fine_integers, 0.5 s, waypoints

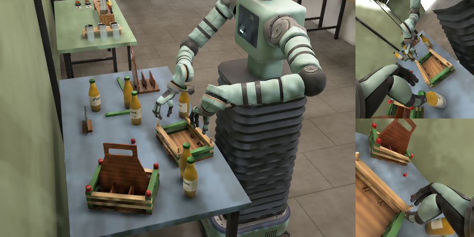R 454 47 121, 2 5 -100, 99 14 3, 25, tips 13 21 104, 18 58 105, 3 59 105. L 402 349 243, 0 0 -100, -27 96 0, 34, tips 13 -16 105, 18 -62 106, 4 -63 106. Base. Camera 802 1418 1019, -24 -81 -54, -96 29 -1
45436,4656,12110,-20470,-23635,-803,2464,1285,2148,10411,1768,5804,10505,311,5939,10503,40193,34852,24319,-4241,31121,-63,3399,1251,-1592,10464,1756,-6221,10551,379,-6280,10574,0,0,0

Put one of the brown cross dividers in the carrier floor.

42833,-14656,13298,-21119,-23111,-500,2601,1312,1993,10412,1768,5904,10505,308,5866,10505,40175,34878,24313,-4245,31122,-44,3443,1238,-1605,10464,1759,-6212,10552,383,-6287,10571,-2,-2,0
